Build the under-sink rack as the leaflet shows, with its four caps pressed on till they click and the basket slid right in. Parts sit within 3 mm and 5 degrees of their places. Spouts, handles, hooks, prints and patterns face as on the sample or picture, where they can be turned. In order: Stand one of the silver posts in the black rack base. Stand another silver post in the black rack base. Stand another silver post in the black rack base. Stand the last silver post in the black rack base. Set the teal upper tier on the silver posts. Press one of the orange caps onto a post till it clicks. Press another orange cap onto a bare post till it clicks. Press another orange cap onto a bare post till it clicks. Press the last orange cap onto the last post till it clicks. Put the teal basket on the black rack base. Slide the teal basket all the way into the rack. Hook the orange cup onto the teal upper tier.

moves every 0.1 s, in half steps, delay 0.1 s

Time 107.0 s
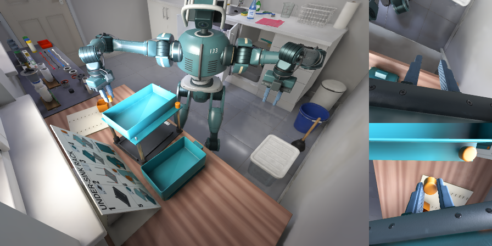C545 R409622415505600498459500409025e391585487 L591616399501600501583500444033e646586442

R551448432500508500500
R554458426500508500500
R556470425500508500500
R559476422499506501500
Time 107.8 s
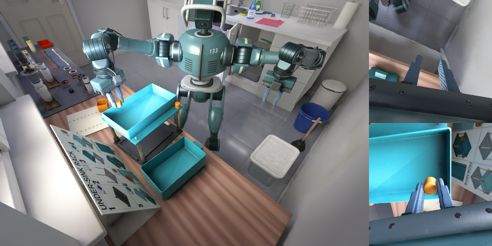C545 R436606381504600499448501415025e415569450 L591616399501600501583500444033e646587442

R557518424500508503500
R553540431501508504500
R538560447500508503500
R524572467498506504500
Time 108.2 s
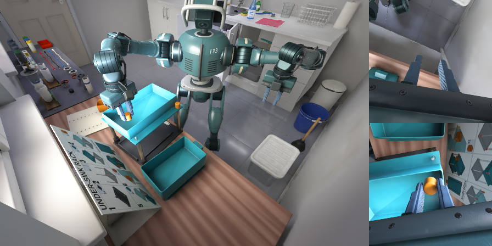C545 R447609367502600500443501418025e427570439 L591616399501600501583500444033e646587442

R509568483500506503500
R504552493
R501528499
R500508500499500501500
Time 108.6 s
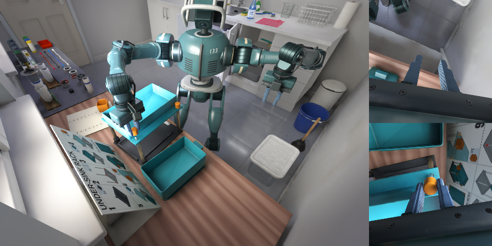C545 R450624362500600500440500420025e430577435 L591616399501600501583500444033e646587442

hold
hold
R496512501
R494524503501502499500
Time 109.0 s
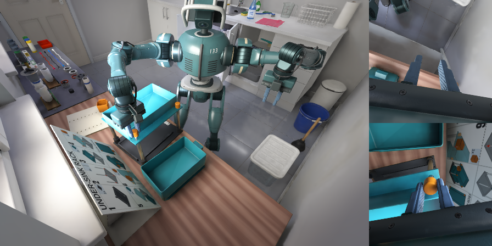C545 R450624362500600499440499420025e430577435 L591616399501600501583500444033e646587442

R496528501
R500524500500500500500
R499524501
R497528500501500501500
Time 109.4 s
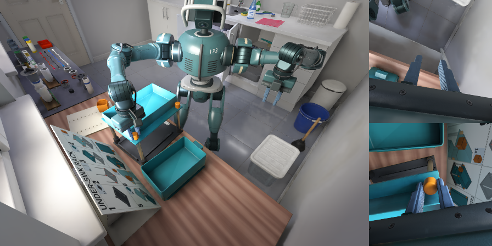C545 R450629363500600500439500421025e428579435 L591616399501600501583500444033e646587442

R497528500503500500500
R499532501
R496534501504500502500
hold
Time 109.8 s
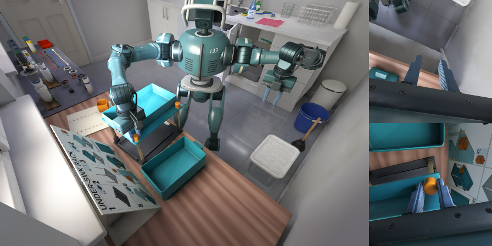C545 R450632363500600499439500421025e428580434 L591616400501600501583500444033e646586442

hold
hold
R499524501503500500500
R500516500501500501500
R500508500500500500500
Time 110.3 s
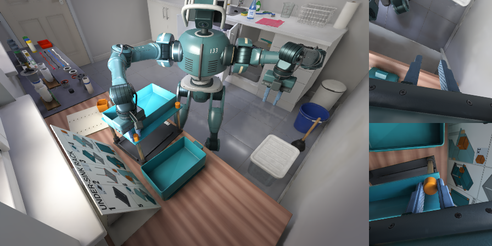C545 R450632363500600500439500421025e428580434 L591616400501600501583500444033e646587442

R500504500
R500502500
R501502499500500500517
hold
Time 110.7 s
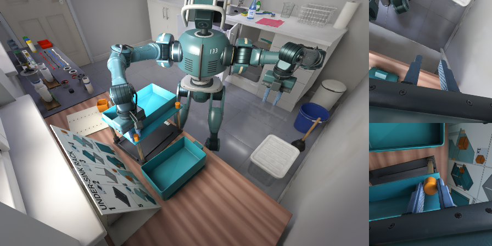C545 R450632363500600500439500421025e428580435 L591616399501600501583500444033e646587442

hold
hold
hold
hold
R500478500 L482512498496502501540
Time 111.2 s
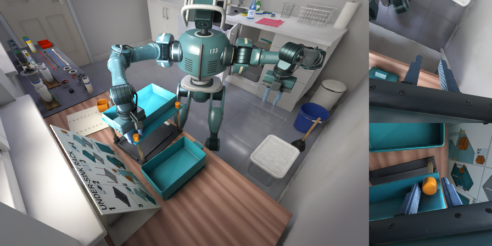C545 R450632363500600500439500421042e428580435 L591616399501600501583500444033e646587442

R500454500500498500500 L460524496493502504540
R500444500500490500500 L441536493489504505540
R500446500500480500500 L428544491484506509532
R500444503497472500500 L418548489481506512500
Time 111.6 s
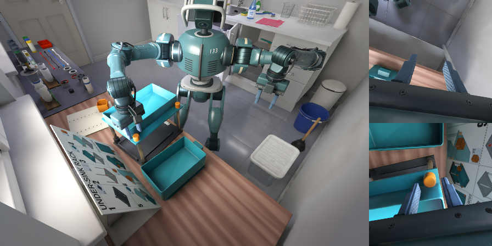C545 R450623363500600500443500418042e430576435 L581622398498600495581498442061e644587438

R500440506497466500500 L414550488480506514500
R498442510497464500500 L411550485477508516500e482504473
R498448513499464499500 L411550482477508519500e478504471
R497452523500464500500 L411548482475508521500
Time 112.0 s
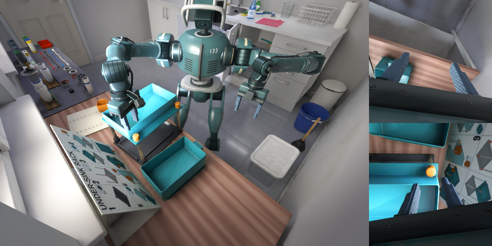C545 R450612364500600498463498407042e430572436 L565632396488598482578498438079e641588433

R496462531500466500500e481476524 L410548483475508521500
R497474541500464500500 L410550483475508523500
R494484547500464500500 L413550483475508523500
R494492549499464499500 L414552482475508523500
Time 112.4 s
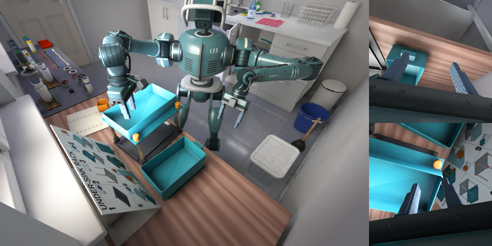C545 R449603370501600497489497401042e426568441 L546642392472590466575498434079e635591425

R493494551499464499500 L417554482477510525500
R494496552500464500500 L426556480478508523500
R496500551501464501500 L434552477481506521500
R496502548500464500500 L450544476485506517500
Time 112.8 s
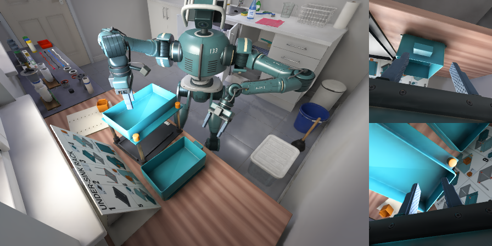C545 R447602383501600497520496402042e414568451 L526655388453575454570500429079e625604417

R493504548500464500500 L467532479488504514500
R492506549500466500500 L485518487
R492508549501466501500 L496506493
R489510546501464501500
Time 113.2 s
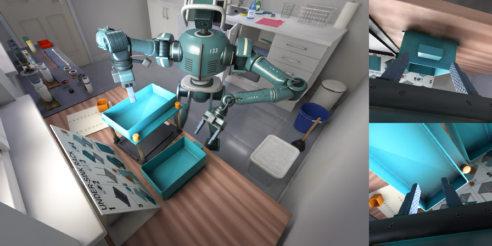C545 R446603394502600496545496411042e407571458 L520661385446568450569501427079e623610416

R486512546501464499500e474510536
R482516545501464499500 Le497490497
R480516543501464501500
R479518542501464501500
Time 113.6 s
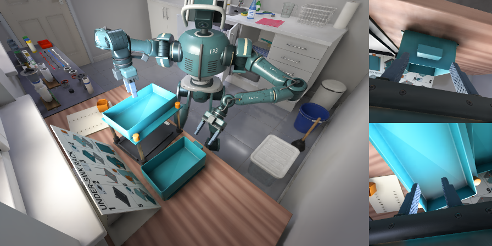C545 R443605402502600497565497424042e403573464 L520661385446568450569501427079e623609415

R478518543501464501500
R476520542501464501500
R475520540501464501500
R473520542501464501500
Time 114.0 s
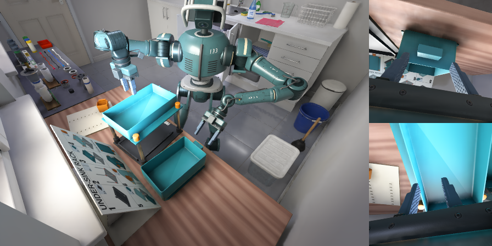C545 R438609412501600498584498445042e397578472 L520661385446568450569501427079e623608415

R472520543501466501500
R473516545501466501500
R476510545501468501500
R483504538501474501500
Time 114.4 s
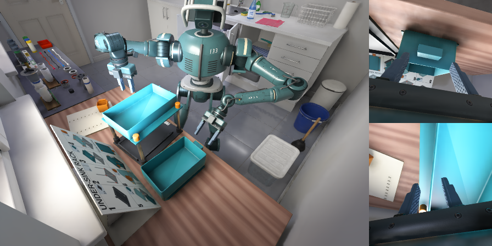C545 R431614422500600499596500472042e392584483 L520661385446568450569501427079e623608415

R489502529501480501500
R494500514500490500500
hold
R500500500
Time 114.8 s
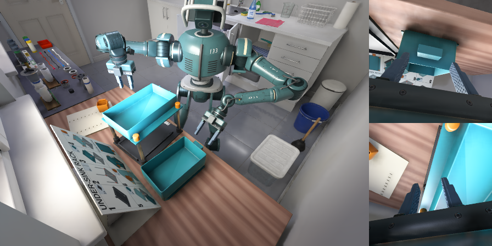C545 R429614427499600499599501484042e391586487 L520661385446568450569501427079e623608415

hold
L499502499
L490510493
L481520485499502501500
L476526481
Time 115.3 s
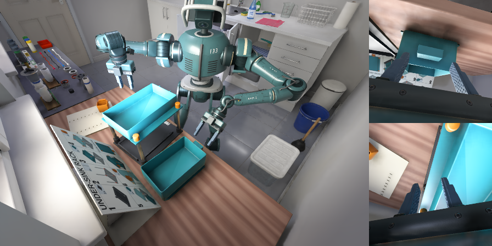C545 R429614427499600499599501484042e391586487 L518662384446568450568501427079e622609415

L478526482
L479520484
L485516487
L493510493
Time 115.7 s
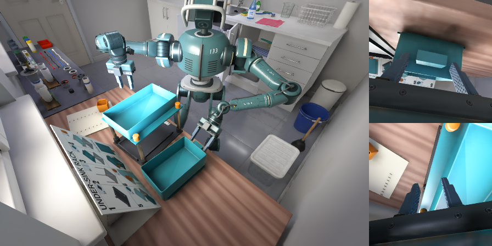C545 R429614427499600499599501483042e391586487 L513667380446567450568500427079e617612412

hold
hold
L500500500500500500464
hold
hold
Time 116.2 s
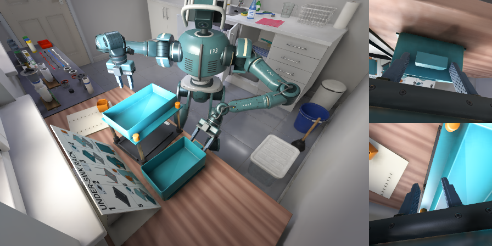C545 R429614427499600499599501483042e391586487 L513668379446567450568500427073e616613412

hold
hold
hold
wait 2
L501488501
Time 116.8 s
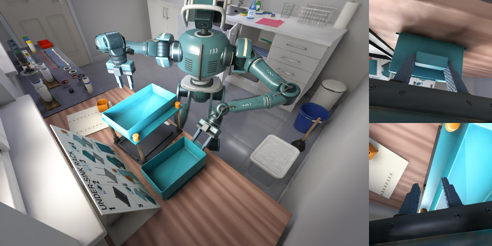C545 R429614427499600499599501483042e391586487 L513668379446567450568500427054e616613412

L504476504
L507470507
L510474507
L507482507
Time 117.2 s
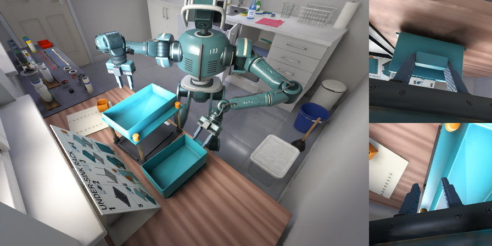C545 R429614427499600499599501483042e391586487 L514664381446569451568500427054e617610412

L503490503
hold
hold
L515488510498498504500
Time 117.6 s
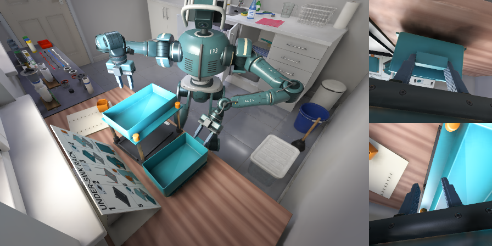C545 R429614427499600499599501483042e391586487 L515663381446569451568500427054e618610413

L535478519498496504500
L556468516498494504500
L571462505500492503500e563466543
L582462485501490501500e565464551
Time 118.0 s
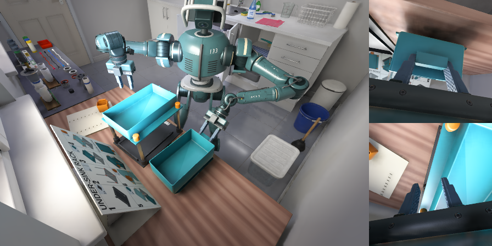C545 R429614427499600499599501483042e391586487 L526657384448569449571502430054e628605419

L587464473501492501500
L590468464
L590474464497496503500
L588484474497498503500
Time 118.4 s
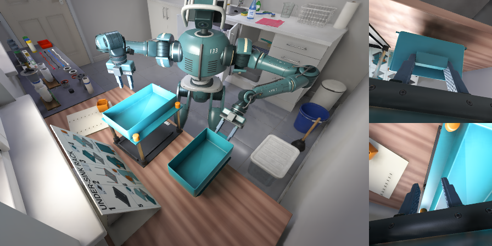C545 R429614427499600499599501483042e391586487 L542651379449570449573503432054e639601429

L582494488
L565506502497502503500
L542514512
L519510512
